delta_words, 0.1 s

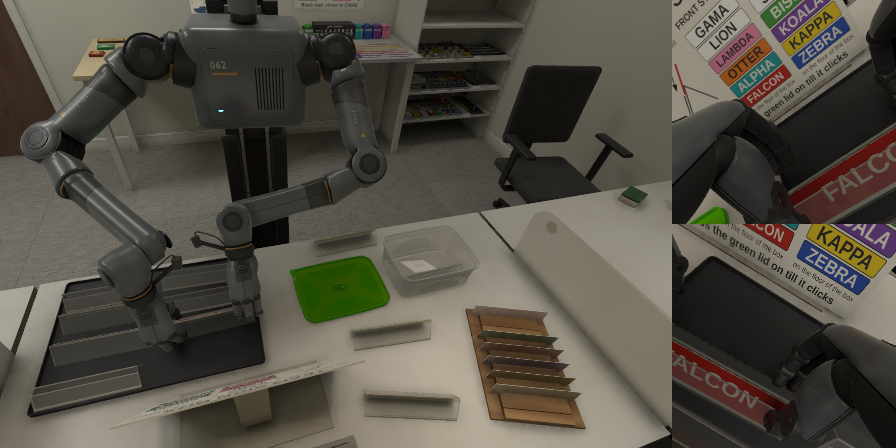R -316 776 457, 6 89 45, 30 42 -86, 27, tips 16 24 124, 25 64 125, 6 70 124, -13 41 62. L -172 748 496, -1 100 2, -33 -3 94, 60, tips 17 16 121, 25 -61 124, 6 -61 125, -14 -62 121. Base. Camera 814, 5 68 73, 100 -7 0

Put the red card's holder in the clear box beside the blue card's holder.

R right 1 near 3 tipaway 4 tipleft 2 close 15t501507498i500497499m500498499r500500500 L left 6 down 3 near 2 close 1t500500500i500500500m500499500r500500500 B500500500
